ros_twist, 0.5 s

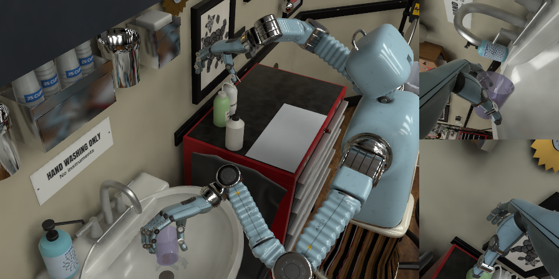R 598 -13 311, 0 0 -100, 100 0 0, 108, tips 16 23 126, 25 155 127, 7 155 127, -11 156 122, -28 156 103. L 460 507 80, -23 52 -82, -76 -63 -18, 71, tips 16 -44 128, 25 -132 127, 6 -131 127, -11 -127 122, -28 -128 107. Camera 40 1053 988, 37 -69 -62, -87 -49 1

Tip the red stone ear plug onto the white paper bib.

right_twist: {linear: {x: 0.000, y: 0.000, z: 0.000}, angular: {x: 0.00, y: 0.00, z: 0.00}}
right_gripper: {position: 0.108}
right_thumb: {thumb_x: 0.000, thumb_y: 0.000, thumb_z: 0.000}
right_index: {index_x: 0.000, index_y: 0.000, index_z: 0.000}
right_middle: {middle_x: 0.000, middle_y: 0.000, middle_z: 0.000}
right_ring: {ring_x: 0.000, ring_y: 0.000, ring_z: 0.000}
right_little: {little_x: 0.000, little_y: 0.000, little_z: 0.000}
left_twist: {linear: {x: 0.000, y: -0.010, z: 0.005}, angular: {x: -0.07, y: -0.04, z: -0.10}}
left_gripper: {position: 0.056}
left_thumb: {thumb_x: 0.000, thumb_y: 0.000, thumb_z: 0.000}
left_index: {index_x: 0.000, index_y: 0.000, index_z: 0.000}
left_middle: {middle_x: 0.000, middle_y: 0.000, middle_z: 0.000}
left_ring: {ring_x: 0.000, ring_y: 0.000, ring_z: 0.000}
left_little: {little_x: 0.000, little_y: 0.000, little_z: 0.000}
